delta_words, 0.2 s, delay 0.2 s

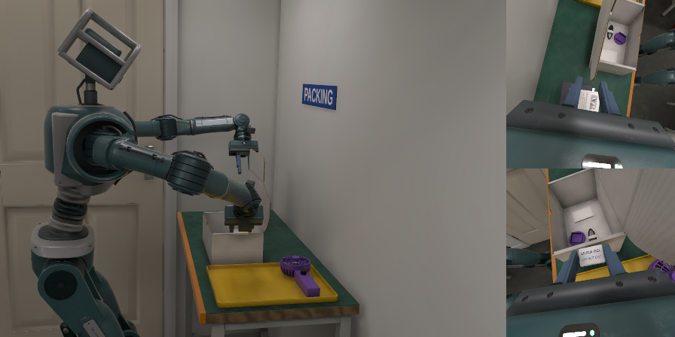R -23 461 1541, -8 64 76, 99 0 11, 46. L -19 355 1954, 10 82 -56, -98 -1 -20, 30. Base. Camera 594, 1 17 98, 100 -3 0

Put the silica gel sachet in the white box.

R left 26 up 22 away 92 ccw 2 close 3 L right 0 B500500500
